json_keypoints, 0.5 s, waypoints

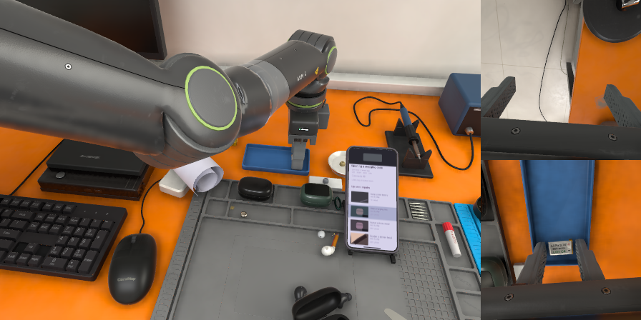R 525 -580 20, 0 0 -100, 100 6 0, 36. L 607 428 213, 0 0 -100, 0 -100 0, 110. Camera 6 -558 475, 73 13 -67, 16 -99 -2
{"right": {"points": [525.6, -579.9, 140.1, 497.4, -581.3, 20.2, 553.2, -578.2, 20.1]}, "left": {"points": [607.1, 427.8, 333.4, 606.8, 363.1, 213.2, 606.8, 493.1, 213.5]}}

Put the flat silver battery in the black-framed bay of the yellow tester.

{"right": {"points": [525.6, -580.0, 149.7, 515.4, -580.4, 29.7, 535.4, -579.3, 29.7]}, "left": {"points": [607.1, 427.7, 333.4, 606.9, 362.9, 213.3, 607.0, 492.9, 213.4]}}
